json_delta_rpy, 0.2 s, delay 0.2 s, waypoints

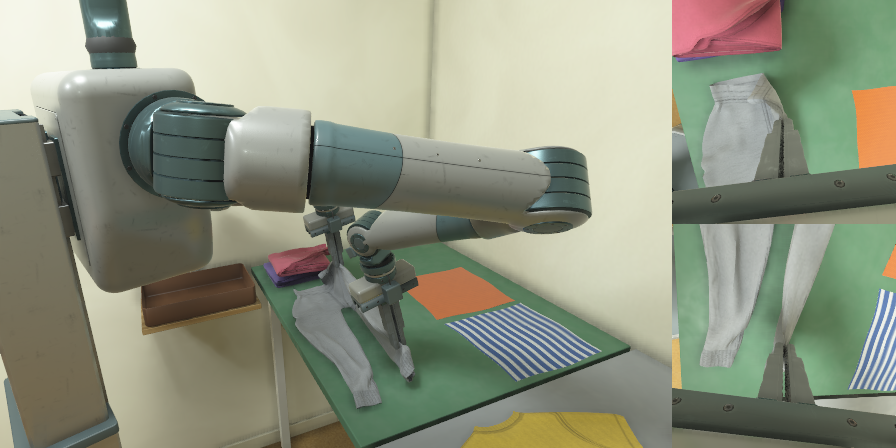R 473 -169 866, 23 -7 -97, 94 -26 24, 4. L 594 178 897, 23 7 -97, 94 -28 20, 2. Base. Camera -128 -736 1414, 58 74 -33, 78 -63 -3

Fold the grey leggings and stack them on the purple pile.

{"right": {"position": {"x": -52.1, "y": 12.0, "z": -5.4}, "rotation": {"roll": -2.2, "pitch": -6.8, "yaw": 0.1}, "grip": 0.05}, "left": {"position": {"x": -67.1, "y": 15.2, "z": -7.7}, "rotation": {"roll": 1.9, "pitch": -6.2, "yaw": -0.1}, "grip": 0.00}, "base": {"forward": 0.4, "left": -0.1, "turn_left": 0.0}}
